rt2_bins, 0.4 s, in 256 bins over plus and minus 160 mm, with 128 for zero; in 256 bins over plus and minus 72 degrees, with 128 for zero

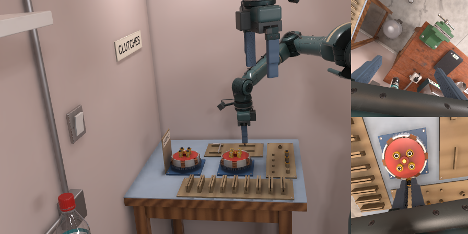R 352 -418 116, 0 0 -100, -32 -95 0, 9. L 516 213 537, 0 0 -100, 0 100 0, 110. Base. Camera 823 1022 724, -14 -94 -31, -98 18 -9

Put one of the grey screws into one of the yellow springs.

0 141 116 123 129 129 157 254 128 128 128 128 128 128 0 128 128 128
